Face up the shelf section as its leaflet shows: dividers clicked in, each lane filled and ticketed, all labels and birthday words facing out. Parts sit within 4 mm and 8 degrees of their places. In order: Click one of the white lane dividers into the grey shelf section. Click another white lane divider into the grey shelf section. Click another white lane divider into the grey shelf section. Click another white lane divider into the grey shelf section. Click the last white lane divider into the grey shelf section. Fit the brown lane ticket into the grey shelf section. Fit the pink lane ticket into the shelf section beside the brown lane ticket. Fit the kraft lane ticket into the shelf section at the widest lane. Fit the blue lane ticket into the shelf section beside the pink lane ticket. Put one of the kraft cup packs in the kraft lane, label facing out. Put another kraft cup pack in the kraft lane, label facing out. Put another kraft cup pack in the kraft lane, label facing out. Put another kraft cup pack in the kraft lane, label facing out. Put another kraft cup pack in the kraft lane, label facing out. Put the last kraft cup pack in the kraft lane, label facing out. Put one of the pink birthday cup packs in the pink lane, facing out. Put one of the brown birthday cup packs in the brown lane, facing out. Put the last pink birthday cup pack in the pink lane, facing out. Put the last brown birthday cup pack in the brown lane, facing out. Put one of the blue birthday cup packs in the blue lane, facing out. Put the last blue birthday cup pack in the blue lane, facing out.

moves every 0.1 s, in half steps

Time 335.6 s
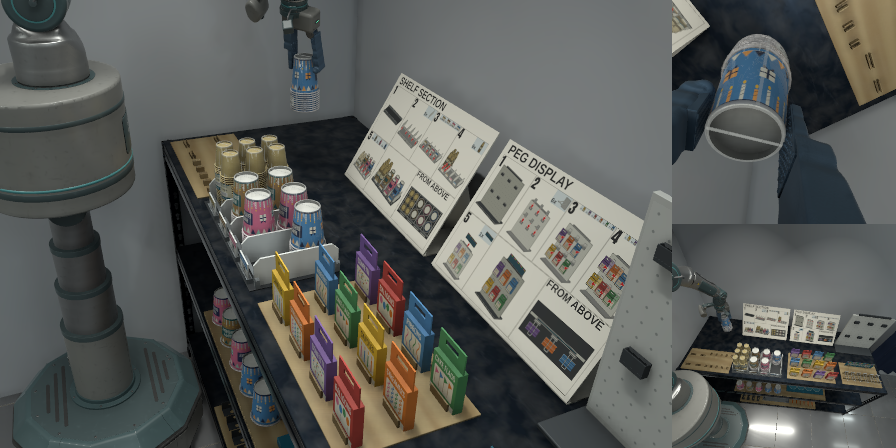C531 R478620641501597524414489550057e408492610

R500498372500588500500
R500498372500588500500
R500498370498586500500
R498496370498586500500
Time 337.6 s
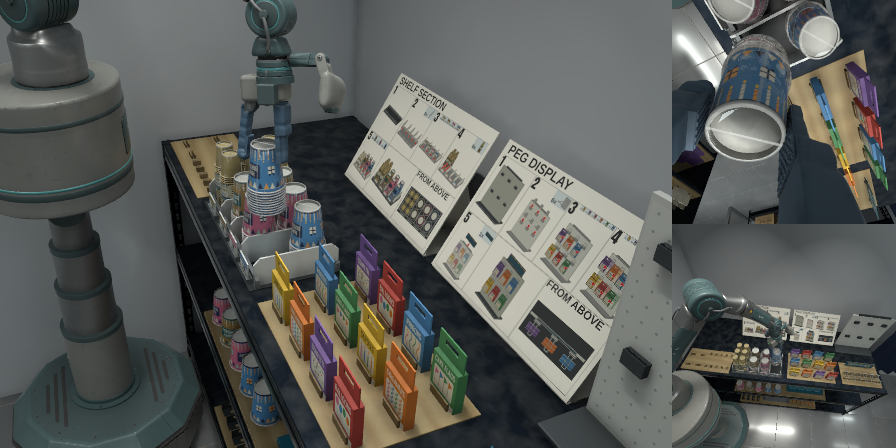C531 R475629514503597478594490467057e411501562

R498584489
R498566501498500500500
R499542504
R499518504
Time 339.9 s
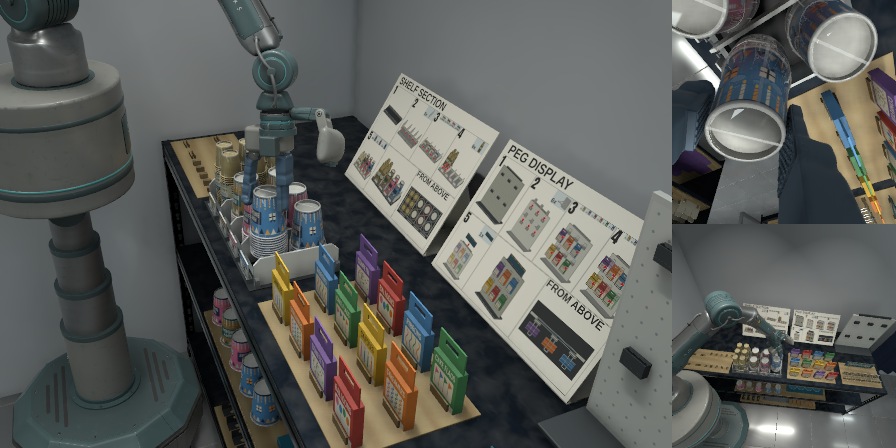C531 R475651514502597477592489463057e420514558

R505532505
R503542505500498500500
R500538502
R496532501
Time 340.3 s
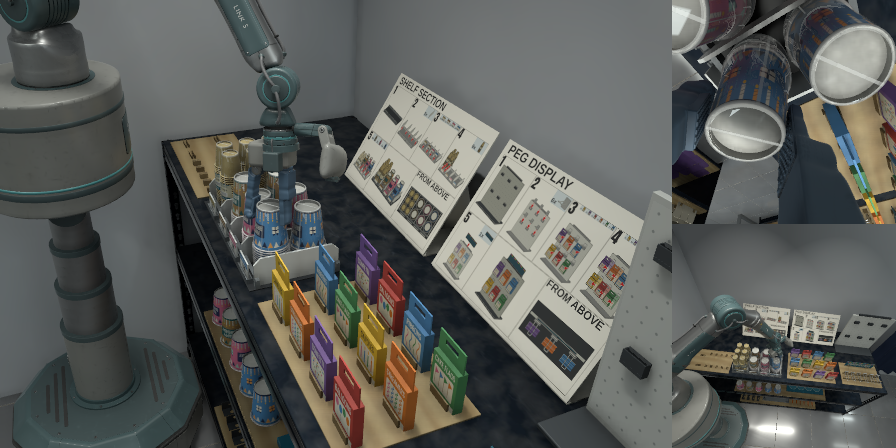C531 R476659514502597477593489464057e423519556

R496524501
R496516501
R498508501
R498502501
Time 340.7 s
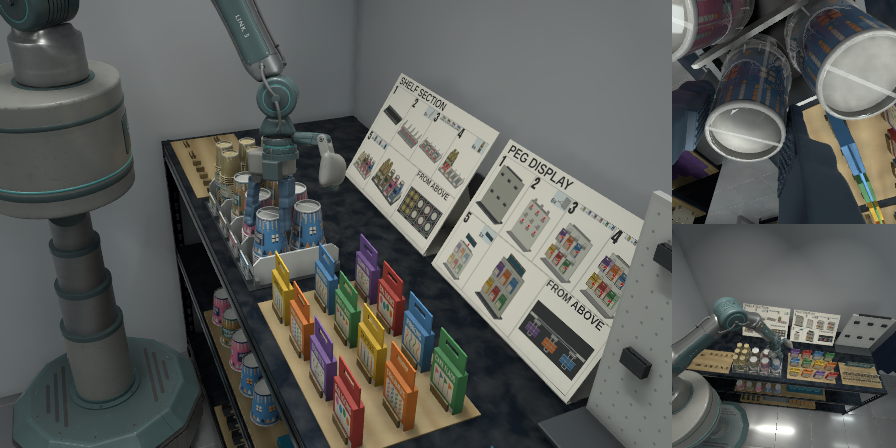C531 R476663514503597477593489464057e425522556

hold
hold
R498500501500500498507
hold
hold
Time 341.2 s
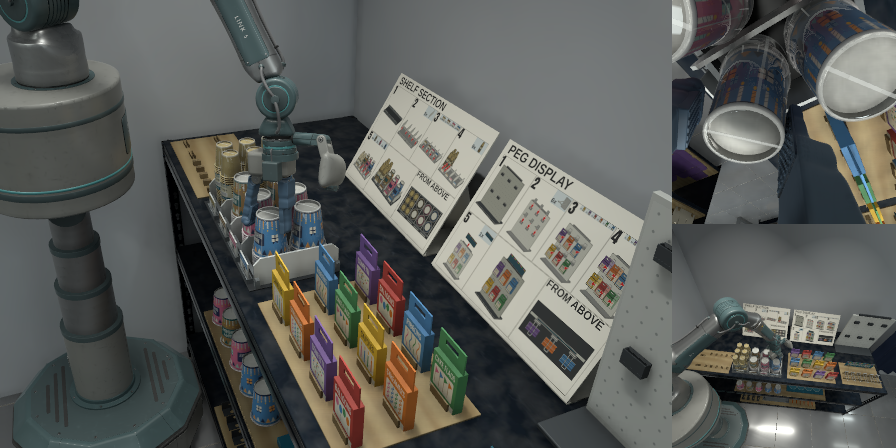C531 R476663514503597477593488464064e425522555

hold
R498488501
R498472501
R498444500
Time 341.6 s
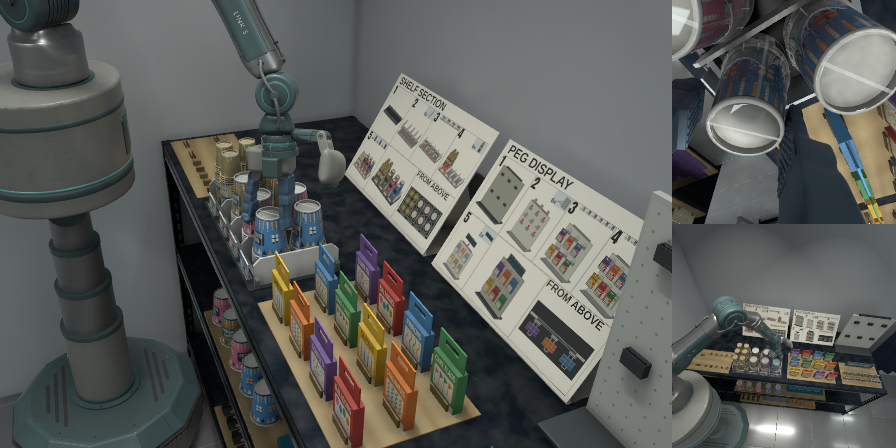C531 R476660514503597477592488464064e424521556

R496414499
R482394496500500500512
R462384487
R432392473
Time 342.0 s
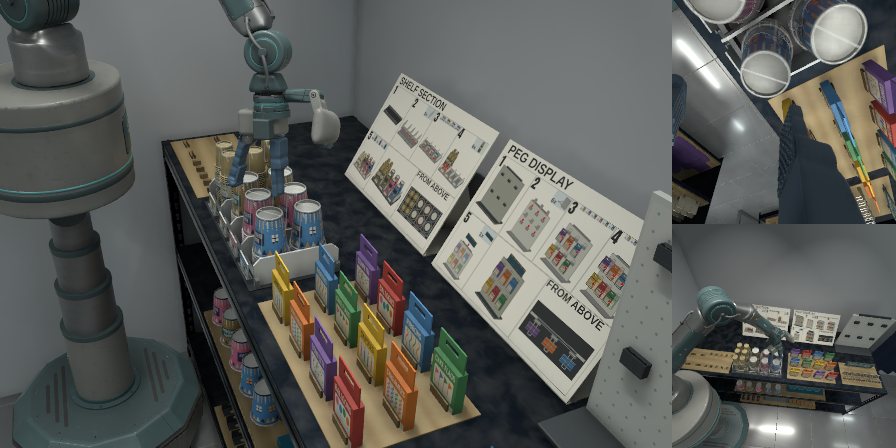C531 R472639512504597477593488464076e415507559

R405408461
R388436454
R388466454500502502500
R406488463
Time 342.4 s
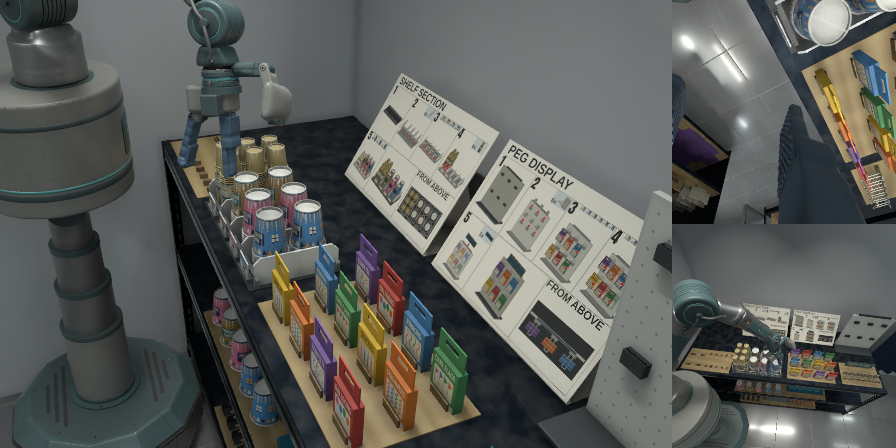C531 R450628504504597477592488464076e399494557

R434498474
R463498485
R482498496
hold
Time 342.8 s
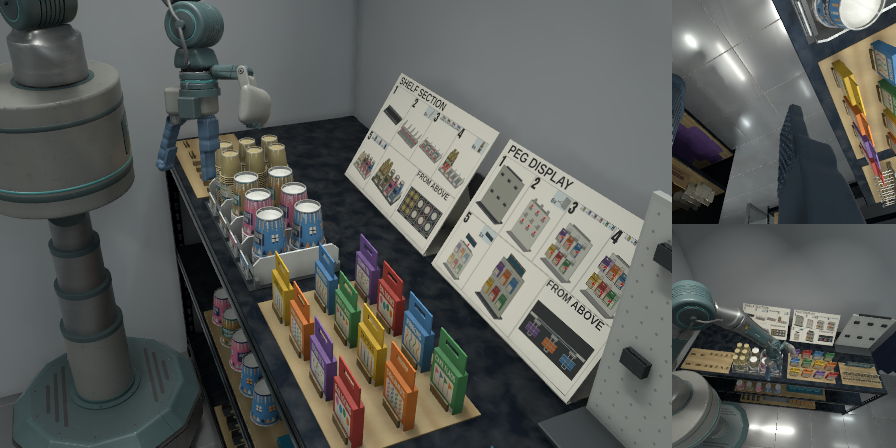C531 R444628501503597477592488464076e395492555

hold
hold
hold
hold
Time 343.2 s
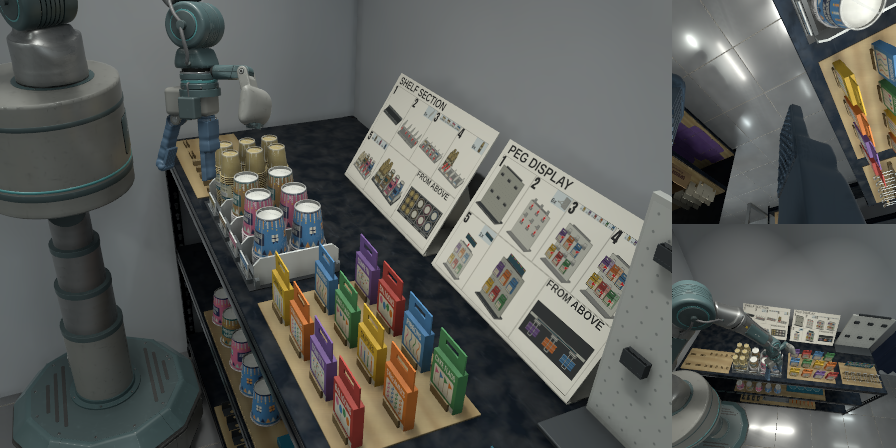C531 R444628501503597477592488463076e395492555

hold
hold
hold
hold
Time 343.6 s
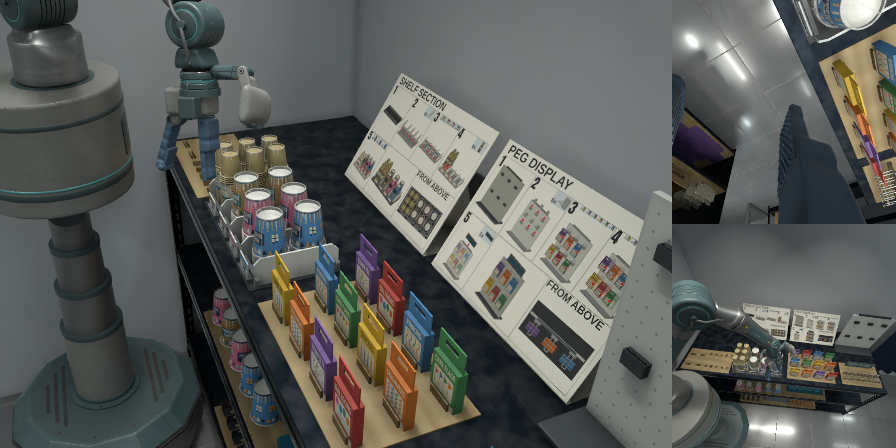C531 R444628501503597477592488463076e395492555

done
